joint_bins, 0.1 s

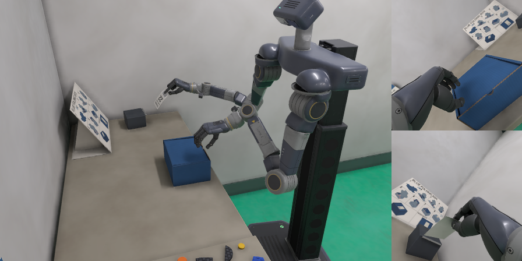R joints 84 40 -46 63 127 -44 -99, 543 -582 174, 88 -4 -48, 48 5 88, 0, tips 16 42 123, 19 51 126, 6 45 62, -10 43 56, -22 42 51. L joints 11 18 -72 119 -35 -90 50, 416 -13 137, 41 -1 -91, -91 6 -41, 31, tips 15 -24 125, 21 -69 125, 4 -70 125, -12 -70 122, -28 -73 109. Torso joints 587. Base. Camera 588 1164 816, -11 -88 -46, -99 13 -2

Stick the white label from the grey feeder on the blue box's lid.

128 128 128 127 128 128 128 0 128 128 128 128 128 128 128 128 128 128 128 128 128 128 128 128 128 128 128 128 128 128 81 128 128 128 128 128 128 128 128 128 128 128 128 128 128 128 128 125 151 120
